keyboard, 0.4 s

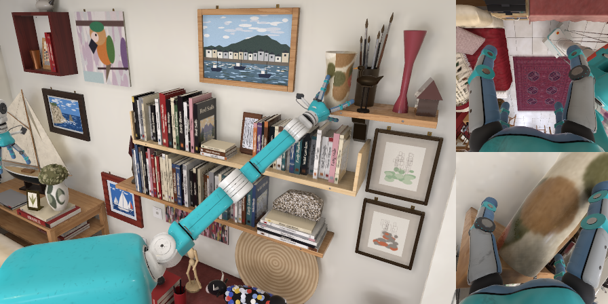R 399 275 1258, 74 -43 52, 58 2 -81, 126, tips 0 -73 123, 96 0 108, 0 73 123, -96 0 108. L -843 514 1194, 0 100 0, 97 0 24, 126, tips 0 73 123, 73 0 123, 0 -73 123, -73 0 123. Camera 1450, 0 36 93, 100 0 0

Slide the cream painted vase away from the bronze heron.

R> x12 thumb 0 9 1 middle 0 -9 0
